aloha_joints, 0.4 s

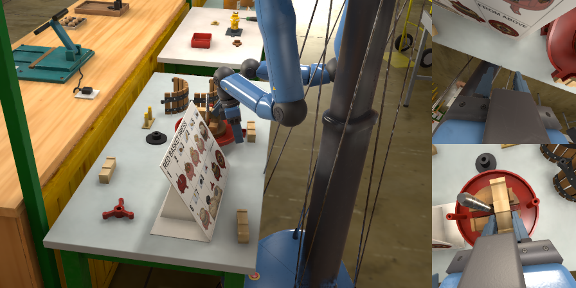R joints -45 -1 93 0 -59 0, 414 116 895, 39 39 -84, 71 -71 0, 36. L joints -1 -30 123 9 -108 56, 195 182 904, -26 -14 -96, 79 -60 -13, 45. Torso joints 805. Base. Camera -896 1124 1761, 67 -52 -53, -60 -80 3
[-0.021, -0.518, 2.148, 0.150, -1.887, 0.984, 0.48, -0.781, -0.019, 1.629, 0.004, -1.032, -0.005, 0.38, 0.805, 0.000, 0.000, 0.000]

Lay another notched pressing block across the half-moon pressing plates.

[-0.003, -0.509, 2.157, 0.150, -1.891, 0.966, 0.48, -0.780, -0.026, 1.657, 0.003, -1.053, -0.006, 0.48, 0.805, 0.000, 0.000, 0.000]
